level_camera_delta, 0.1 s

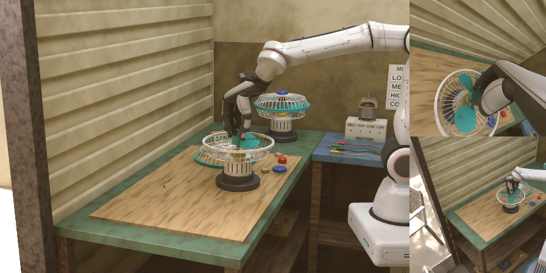R 103 450 1687, -3 100 -1, -60 -1 80, 28, tips 21 40 176, 30 88 178, 5 90 178, -18 84 173, -39 87 155. Camera 1490, 0 26 96, 100 0 0

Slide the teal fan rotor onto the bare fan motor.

R500503500500500500485t501517496i500492498m501491496r500500500l500500500
